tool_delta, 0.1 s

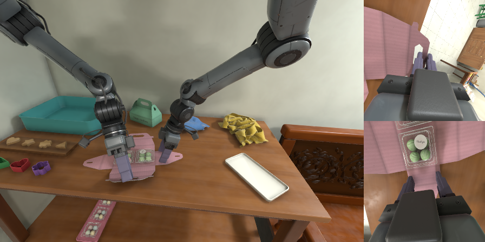R -62 457 541, -35 94 -5, -15 0 99, 57. L -150 397 365, 32 79 -52, 12 -58 -80, 13. Base. Camera 474, 2 48 88, 100 -4 0

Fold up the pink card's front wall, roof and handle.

R498498504500500500499 L505499481485501496497
